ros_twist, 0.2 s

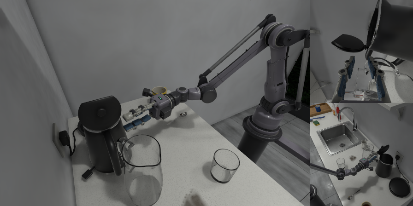R 629 -100 1120, 98 21 0, 4 -16 -99, 38. Camera 725 261 1451, -37 -72 -58, -89 46 -1

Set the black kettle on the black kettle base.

twist: {linear: {x: 0.102, y: -0.004, z: -0.021}, angular: {x: 0.05, y: -0.01, z: -0.02}}
gripper: {position: 0.038}
